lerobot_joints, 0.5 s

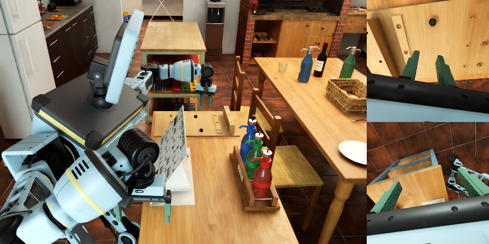R joints 133 58 -75 111 110 -114 -52, 420 -298 359, 0 -1 -100, -94 -34 0, 110. L joints 118 108 -90 83 90 -91 -110, 257 731 163, 1 -1 -100, -100 -8 -1, 33. Torso joints 414. Base. Camera 699 -749 941, -31 80 -50, 93 37 2
{"right_j1.pos": 133.3, "right_j2.pos": 57.8, "right_j3.pos": -75.1, "right_j4.pos": 110.7, "right_j5.pos": 110.3, "right_j6.pos": -114.1, "right_j7.pos": -51.7, "right_grip.pos": 100, "left_j1.pos": 117.8, "left_j2.pos": 107.9, "left_j3.pos": -90.1, "left_j4.pos": 83.5, "left_j5.pos": 89.9, "left_j6.pos": -91.4, "left_j7.pos": -110.1, "left_grip.pos": 30, "t1.pos": 413.5, "forward.pos": 0.0, "left.pos": 0.0, "turn_left.pos": 0.0}

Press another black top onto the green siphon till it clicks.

{"right_j1.pos": 133.2, "right_j2.pos": 57.8, "right_j3.pos": -75.1, "right_j4.pos": 110.7, "right_j5.pos": 110.2, "right_j6.pos": -114.0, "right_j7.pos": -51.7, "right_grip.pos": 100, "left_j1.pos": 121.6, "left_j2.pos": 107.4, "left_j3.pos": -105.1, "left_j4.pos": 63.0, "left_j5.pos": 93.4, "left_j6.pos": -80.4, "left_j7.pos": -114.8, "left_grip.pos": 30, "t1.pos": 414.3, "forward.pos": 0.0, "left.pos": 0.1, "turn_left.pos": 0.0}
